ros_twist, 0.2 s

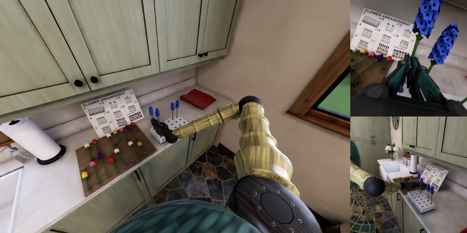R 787 -262 149, 98 14 -13, 14 -99 0, 5. Base. Camera 123 -46 770, 65 -41 -64, -53 -85 0

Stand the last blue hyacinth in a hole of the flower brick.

twist: {linear: {x: 0.000, y: -0.001, z: -0.092}, angular: {x: 0.00, y: 0.00, z: 0.00}}
gripper: {position: 0.000}
cmd_vel: {linear: {x: 0.000, y: 0.000}, angular: {z: 0.00}}
